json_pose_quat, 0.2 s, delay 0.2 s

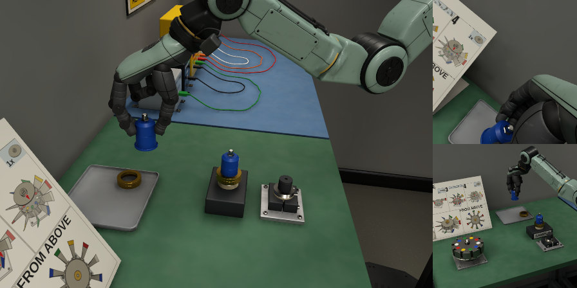R 671 405 201, 1 1 -100, 96 27 1, 28, tips 20 31 148, 31 78 150, 8 78 150, -13 52 67. Camera 385 929 517, 24 -83 -51, -95 -31 6
{"arm": {"position": [0.671, 0.405, 0.201], "rotation": [0.001, -0.606, -0.796, -0.008], "gripper": 0.028, "thumb": [0.020, 0.031, 0.148], "index": [0.031, 0.078, 0.150], "middle": [0.008, 0.078, 0.150], "ring": [-0.013, 0.052, 0.067]}}

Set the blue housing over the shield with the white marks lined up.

{"arm": {"position": [0.585, 0.365, 0.199], "rotation": [0.002, -0.694, -0.720, -0.001], "gripper": 0.013, "thumb": [0.021, 0.045, 0.145], "index": [0.030, 0.071, 0.148], "middle": [0.008, 0.071, 0.148], "ring": [-0.013, 0.051, 0.067]}}
